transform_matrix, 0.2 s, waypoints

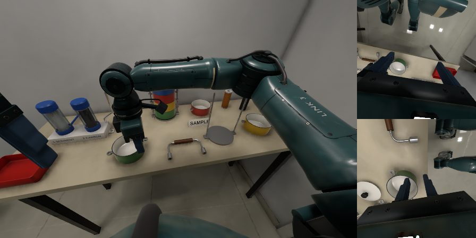R 388 54 100, 0 -1 -100, -99 -13 0, 34. L 242 198 263, 0 0 -100, 0 100 0, 110. Base. Camera 114 -17 399, 78 -16 -61, -20 -98 0
right matrix: 0.134 -0.991 -0.002 0.388 -0.991 -0.134 -0.010 0.054 0.010 0.003 -1.000 0.100; gripper: 0.034
left matrix: -1.000 0.000 0.000 0.242 0.000 1.000 0.001 0.198 0.000 0.001 -1.000 0.263; gripper: 0.110
base: 0.000 0.000 0.000

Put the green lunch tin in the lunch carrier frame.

right matrix: 0.283 -0.959 0.006 0.393 -0.959 -0.283 -0.001 0.082 0.003 -0.005 -1.000 0.091
left matrix: -1.000 0.000 0.000 0.242 0.000 1.000 -0.001 0.198 0.000 -0.001 -1.000 0.263
